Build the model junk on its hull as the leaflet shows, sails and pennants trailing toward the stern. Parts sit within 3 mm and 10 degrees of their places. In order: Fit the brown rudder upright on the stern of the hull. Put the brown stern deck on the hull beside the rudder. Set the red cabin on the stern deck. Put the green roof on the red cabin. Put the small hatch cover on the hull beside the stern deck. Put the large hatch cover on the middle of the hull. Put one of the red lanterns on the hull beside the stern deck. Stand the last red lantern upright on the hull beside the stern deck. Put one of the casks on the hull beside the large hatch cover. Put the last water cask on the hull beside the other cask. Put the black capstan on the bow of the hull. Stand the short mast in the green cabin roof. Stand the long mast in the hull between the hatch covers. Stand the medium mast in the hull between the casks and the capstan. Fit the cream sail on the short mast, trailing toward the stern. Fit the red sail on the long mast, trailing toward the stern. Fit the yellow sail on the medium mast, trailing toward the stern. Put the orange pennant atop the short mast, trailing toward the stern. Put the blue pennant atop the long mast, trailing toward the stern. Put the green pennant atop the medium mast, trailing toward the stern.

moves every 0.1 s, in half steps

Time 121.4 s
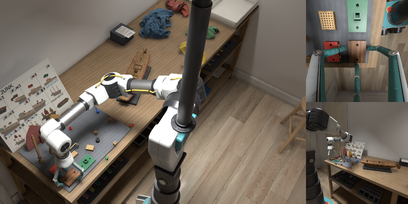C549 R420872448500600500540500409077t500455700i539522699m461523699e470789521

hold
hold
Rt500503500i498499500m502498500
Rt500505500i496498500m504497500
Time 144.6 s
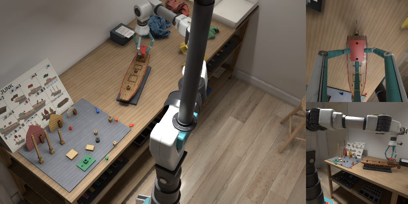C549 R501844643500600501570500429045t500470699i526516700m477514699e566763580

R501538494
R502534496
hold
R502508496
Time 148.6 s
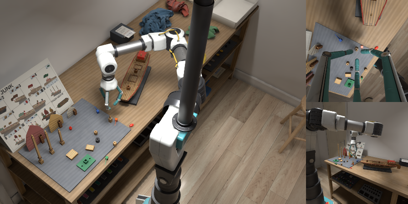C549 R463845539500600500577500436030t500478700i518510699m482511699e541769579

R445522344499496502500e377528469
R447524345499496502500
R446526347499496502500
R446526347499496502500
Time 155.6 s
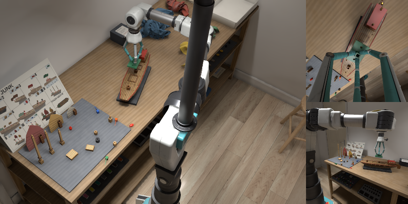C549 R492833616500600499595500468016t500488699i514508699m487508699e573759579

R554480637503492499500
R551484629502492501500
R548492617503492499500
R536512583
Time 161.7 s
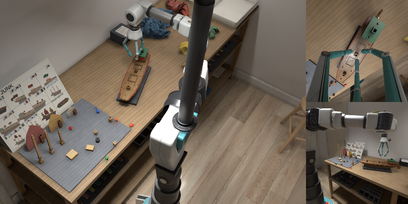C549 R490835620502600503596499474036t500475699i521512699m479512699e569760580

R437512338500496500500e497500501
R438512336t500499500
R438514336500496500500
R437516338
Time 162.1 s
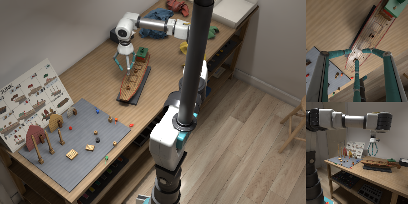C549 R479838593502600504597499476040t500473699i523513699m477513699e567760580

R435520337500496500500
R435522337
R437524338500496500500
R438526340e413522498
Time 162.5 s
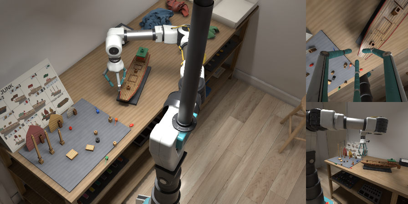C549 R469842570502600504597499477040t500473699i523513699m477513699e555764581

R438530340500496500500e398522493
R438532340502496501500e390524487
R438536340e383530479
R438536340502496501500
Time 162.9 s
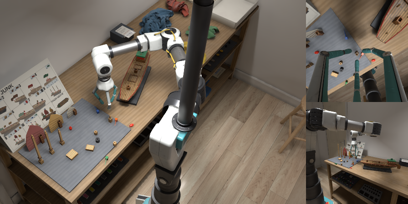C549 R457848540502600505598499479040t500473699i523513699m477513699e536768579

R439538341
R438540343
R441540347502498501500
R443538352501496503500
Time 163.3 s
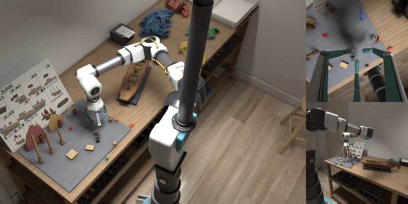C549 R447855514502600507598499481040t500473699i523513699m477513699e513775570

R446536360501496503500
R451536372e403530426
R462542402502498501500
R475544438
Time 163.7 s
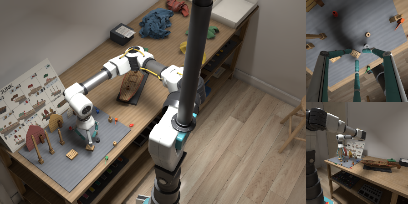C549 R439861495502600507598500482040t500473699i523513699m477513699e495780557

R490534470
R499518488
hold
hold
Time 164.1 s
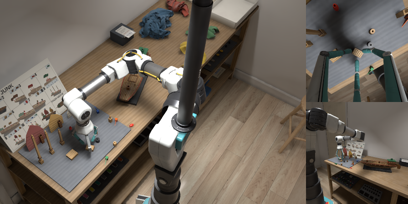C549 R438866492501600508598500483040t500473699i523513699m477513699e493783555

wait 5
R499498497
hold
hold
hold
R501514498
R501528498497500501500
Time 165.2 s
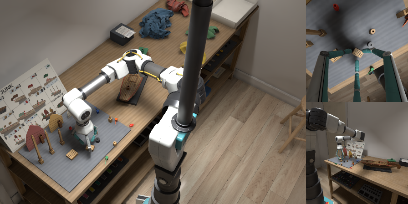C549 R437866492501600507598500483040t500473699i523513699m477513699e493783554

R502536496
R501534498
R502522496
hold
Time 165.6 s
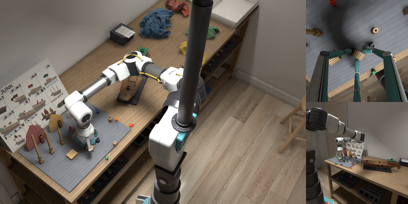C549 R438872492501600506598500483040t500473699i523513699m477513699e494786554

R501502498
Rt500502500i498499500m502499500
Rt500504500i496498500m504498500
Rt500504500i496498500m504498500
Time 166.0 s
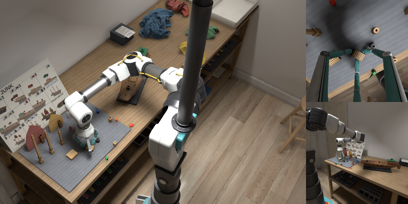C549 R438873492501600506598500483036t500475699i521512699m479512699e494786554

Rt500504500i496498500m504498500
Rt500504500i496497500m504498500
Rt500504500i501500500m499500500
Rt500504500i500501500m499501500
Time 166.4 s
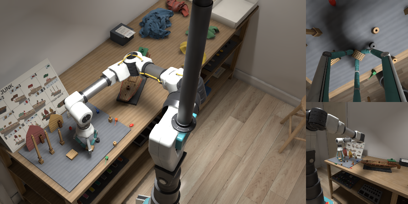C549 R438873492501600506598500483030t500480699i520511700m481511700e494786554

Rt500502499i494497498m506497498
Rt500503498i491495497m509495497
Rt500503499i491495498m509495498
Ri492497498m508497498
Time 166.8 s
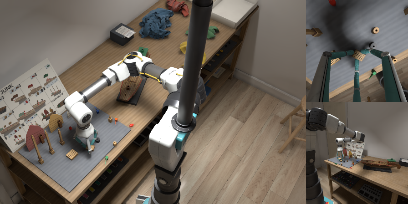C549 R438873492501600506598500483027t500482698i518509699m481509699e494786554

hold
hold
R501472498
R504444502
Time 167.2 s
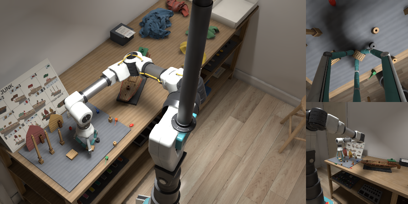C549 R438872492501600506598500483026t500482699i518509699m481509699e494786554

R510418521
R521410547
R536422583
R550440613501502498500
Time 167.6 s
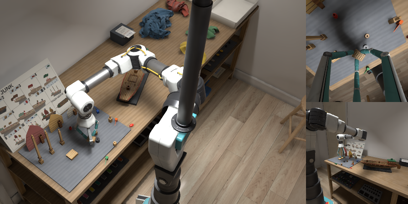C549 R440858499501600506598501483026t500482699i518509699m481509699e499779561

R560454634
R564460643501504498500
R566464648
R565464650
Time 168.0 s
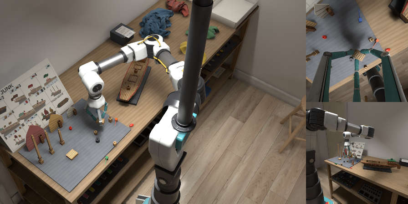C549 R451851523501600506598500481026t500482699i518509699m481509699e519773573

R566466653503502499500e637460545
R566468653503504499500e633462534
R568472653e631468524
R568476653501504498500e622472515
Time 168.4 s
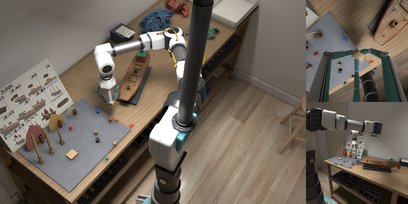C549 R460847546501600507598500480026t500482699i518509699m481509699e542767580

R568478653501504498500
R568482653
R568486653503504499500
R568488653
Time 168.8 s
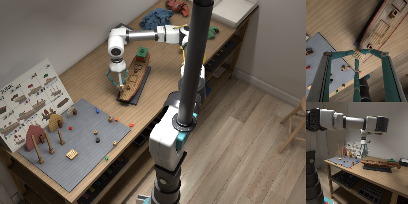C549 R473844576502600507597500477026t500482699i518509699m481509699e560763581

R568492653
R568494653502502501500
R566496648502504501500
R564496643
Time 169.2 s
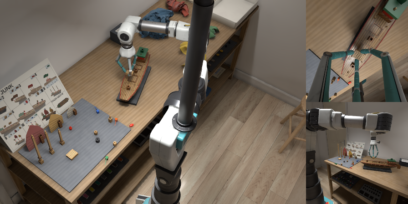C549 R484843602502600507597500476026t500482699i518509699m481509699e570761579

R560502634503504499500
R554512619
R537530582e498502499
R521542542
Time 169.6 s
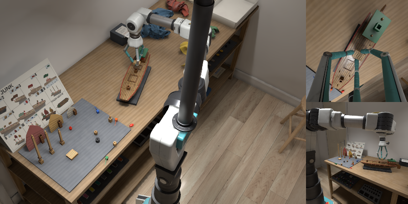C549 R494845623502600507597499474026t500482699i518509699m481509699e572762579

R507534513
R502520501
hold
hold
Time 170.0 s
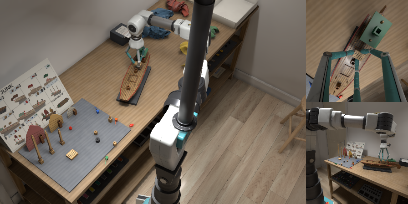C549 R494850626502600507597500474026t500482699i518509699m481509699e571762579

hold
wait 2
R501496498499500502500
R502500501496502503500
R502504501495502502500
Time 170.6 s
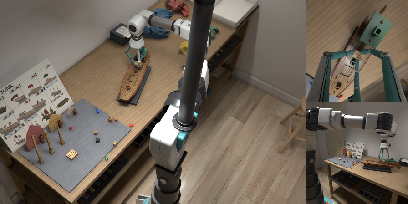C549 R494851626502600506596500474026t500482699i518509699m481509699e571762579

R501508498
R499510497
R502510496
R502510496
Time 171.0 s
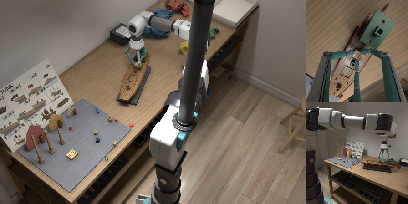C549 R494853626502600505596500473026t500482699i518509699m481509699e570763579

R502512496
R502512496
R502510496
hold
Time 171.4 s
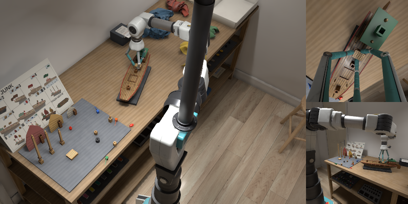C549 R495855626502600505596500473026t500482699i519509699m482509699e570763579

Ri491498498
R500496496
hold
hold
hold
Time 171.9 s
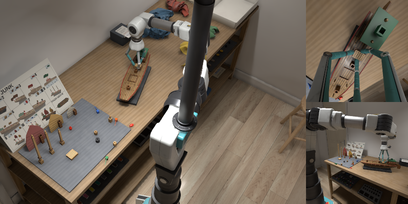C549 R495855626502600505596500473026t500482699i519509700m483509699e570764579

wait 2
Rt500502500i494499499m503498500
Rt500501500i499500500m501500500
Rt500499500i501500500m499500500
Rt500498500i501501500m498501500
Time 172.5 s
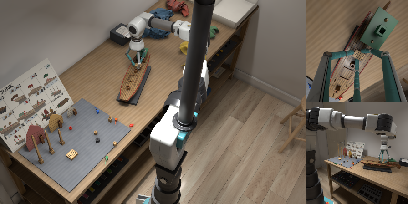C549 R494855626502600505596500473028t500482699i521510700m483510699e570763579

Rt500497500i501501500m497501500
Rt500497500i502501500m496502500
Ri502502499m495503500
Ri503502499m494503500
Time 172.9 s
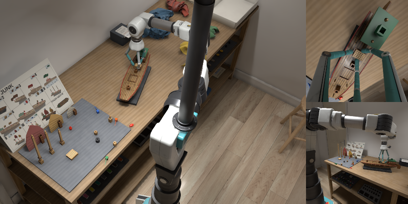C549 R494855626502600505596500473031t500478699i521511700m483510698e570763579

Rm493503501
hold
Ri504501501m492503502
hold
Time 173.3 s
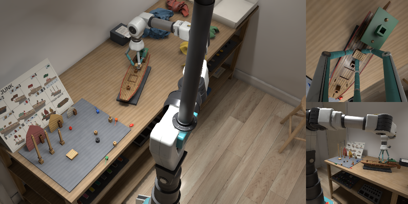C549 R494855626502600505596500473032t500478699i521511699m482511698e570763579

Ri505501501m491503502
Rm490503502
Ri506501500
Rm489504502
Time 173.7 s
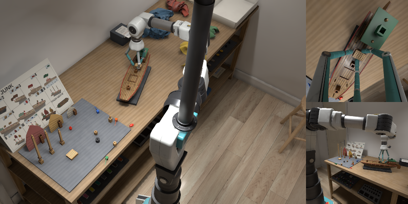C549 R494855626502600505596500473032t500478699i521511699m482511698e570763579

R502494496m488504503
R502474496i507501501
R499450493m487504503
R482442464499506502500i507501501
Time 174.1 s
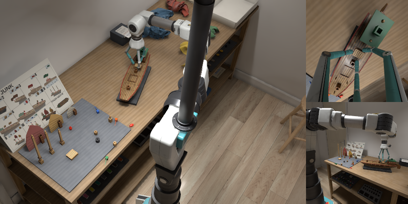C549 R495852626502600505596500473039t500478699i525512700m475513700e571763579

R463448427499512502500i501500500m496501500
R444468393499518502500t500498500i496500500m507498499
R434482374499520502500t500494500i498502499m505499498
R428492360497524501500t500489500i503505499m499503499
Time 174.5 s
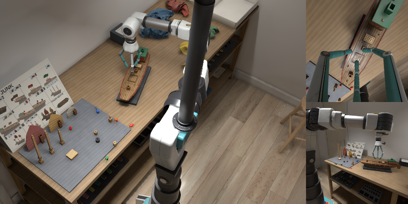C549 R485845608501600505593501464042t500474699i525513699m475513699e570762579

R426496355497524501500i505504500
R424498349497526501500t500495500
R423500346497526501500e436508506
R421500346497526501500e424512504
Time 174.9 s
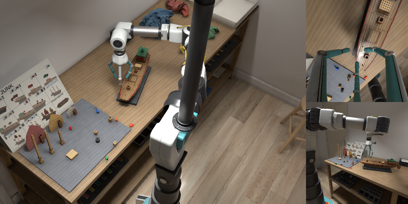C549 R472845583501600504587501450054t500467699i529517700m471517699e561764580

R422502348497526501500e414512501
R422504348497526501500e410524497
R422508348499526502500e399524491
R423512347499526502500
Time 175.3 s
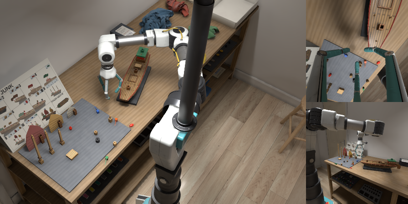C549 R458847558501600503578501437054t500467699i529517700m471517699e545767580

R423514347497526501500
R424516349497526501500
R424518349497526501500
R424520349499526502500
